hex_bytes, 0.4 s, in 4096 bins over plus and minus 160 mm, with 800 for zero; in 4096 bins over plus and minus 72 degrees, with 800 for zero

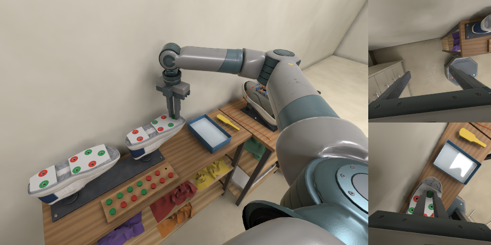R -43 476 545, 0 100 0, 84 0 -54, 21. L -649 358 -65, 0 100 0, 83 0 55, 128. Base. Head -33 44. Camera 653, 0 69 72, 100 0 0

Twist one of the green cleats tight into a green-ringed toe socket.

80880C7F77FB804802FFF800800800800800800000800800800800800
